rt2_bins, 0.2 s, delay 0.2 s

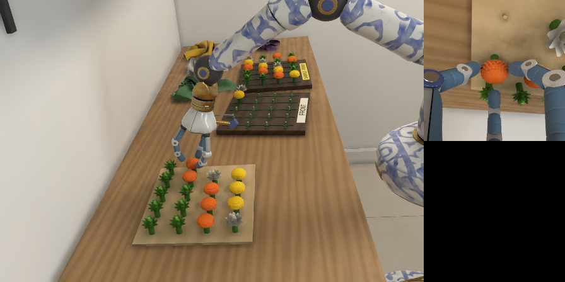R 697 -38 57, 27 5 -96, 33 93 14, 42, tips 0 -29 147, 25 15 147, -25 14 146. Base. Camera 469 1045 663, 14 -88 -45, -99 -10 -11

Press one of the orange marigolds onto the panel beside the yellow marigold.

0 128 128 127 128 128 128 180 128 128 128 128 128 128 128 128 128 128 128 128
